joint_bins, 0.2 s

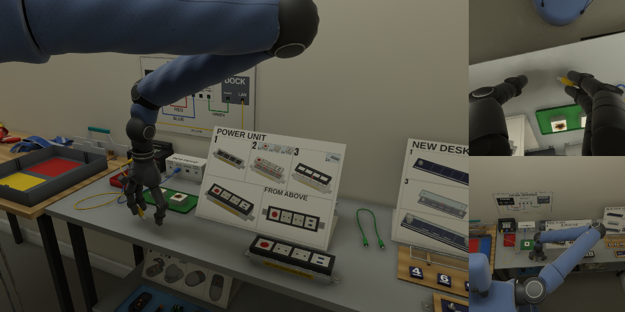R joints 92 53 -123 134 -63 -21 91, 475 -264 58, 1 4 -100, 26 96 4, 72, tips 0 -48 176, 15 47 179, -15 47 178. Torso joints 793. Base. Camera -196 -862 593, 84 39 -38, 42 -91 0

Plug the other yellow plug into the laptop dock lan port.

129 120 129 128 122 128 138 121 128 128 128 128 128 128 128 128 128 128 128 128 128
